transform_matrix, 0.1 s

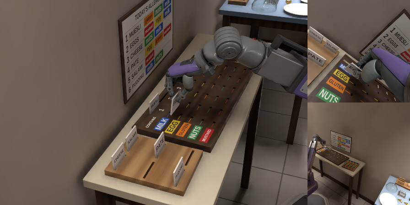R 608 299 115, 12 2 -99, 99 -2 12, 0, tips 15 39 121, 24 54 121, 6 53 122, -8 29 65, -16 31 56. Base. Camera 278 1260 742, 32 -78 -54, -93 -37 -2
matrix: 0.015 0.992 0.122 0.608 1.000 -0.017 0.022 0.299 0.024 0.121 -0.992 0.115; gripper: 0.000; thumb: 0.015 0.039 0.121; index: 0.024 0.054 0.121; middle: 0.006 0.053 0.122; ring: -0.008 0.029 0.065; little: -0.016 0.031 0.056
base: 0.000 0.000 0.000

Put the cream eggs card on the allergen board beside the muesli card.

matrix: 0.022 0.983 0.182 0.640 0.999 -0.026 0.020 0.250 0.024 0.182 -0.983 0.114; thumb: 0.016 0.051 0.117; index: 0.023 0.049 0.119; middle: 0.005 0.048 0.120; ring: -0.008 0.029 0.063; little: -0.016 0.031 0.058
